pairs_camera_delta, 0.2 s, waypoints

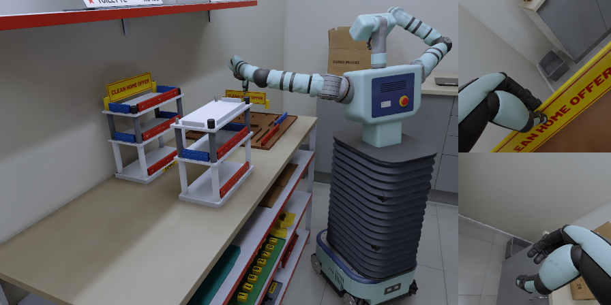R 822 -596 1967, 5 91 41, -57 -31 76, 29, tips 12 18 104, 18 60 106, 3 60 105. L 93 -348 1995, 5 91 40, -37 39 -84, 0, tips 12 -33 104, 18 -43 106, 2 -44 104. Base. Camera 1507, -5 -91 -40

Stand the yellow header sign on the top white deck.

R: position x=+0 y=+0 z=-1 grip=+1 thumb thumb_x=+0 thumb_y=-1 thumb_z=+0 index index_x=+0 index_y=+0 index_z=+0 middle middle_x=+0 middle_y=+0 middle_z=+0 | L: position x=+13 y=-41 z=-26 rotation rx=-0.4 ry=-5.9 rz=-2.7 grip=+1 thumb thumb_x=+8 thumb_y=-43 thumb_z=-31 index index_x=-4 index_y=+32 index_z=-21 middle middle_x=+3 middle_y=+14 middle_z=-8 | base forward=+0 left=+0 turn_left=+0.0
